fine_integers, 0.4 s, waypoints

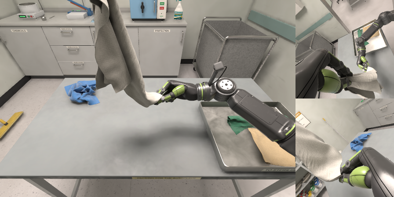R 460 -33 1021, -54 81 -21, 83 56 0, 0, tips 13 43 125, 25 48 125, 5 51 127, -10 43 56, -22 42 51. L 437 84 1346, 0 0 -100, -32 95 0, 0, tips 14 -39 125, 25 -52 126, 8 -51 126, -10 -43 56, -22 -42 51. Base. Head 0 42. Camera 107 -1 1348, 74 0 -67, 0 -100 0
45952,-3336,102064,-8696,-16220,-6953,0,1288,4304,12534,2539,4754,12484,490,5141,12680,-1004,4308,5585,-2181,4178,5078,43724,8423,134646,5096,-30969,-17,0,1400,-3919,12502,2458,-5165,12614,755,-5149,12550,-1004,-4326,5571,-2185,-4157,5072,0,0,0,3,7333

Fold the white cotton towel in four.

45859,-6350,105483,-11136,-17896,-6904,0,1868,7661,11014,1882,3438,11844,500,3492,11748,-1018,4335,5574,-2142,4178,5070,43744,11486,131542,8429,-30219,20,28,1746,-6389,11434,2038,-3843,12076,547,-4067,11932,-996,-4285,5569,-2140,-4138,5101,1,3,0,3,7350
